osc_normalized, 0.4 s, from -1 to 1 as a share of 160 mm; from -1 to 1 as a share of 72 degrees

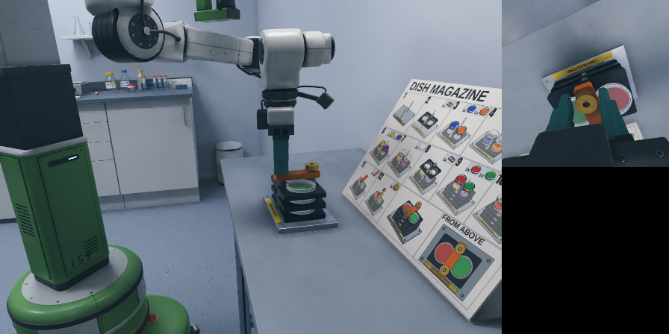R 630 83 113, 0 0 -100, -45 89 0, 35. Base. Camera 922 -524 333, -49 81 -31, 86 50 -4

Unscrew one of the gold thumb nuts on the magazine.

[0.001, 0.001, 0.002, 0.000, 0.000, -0.551, 0.64, 0.000, 0.000, 0.000]
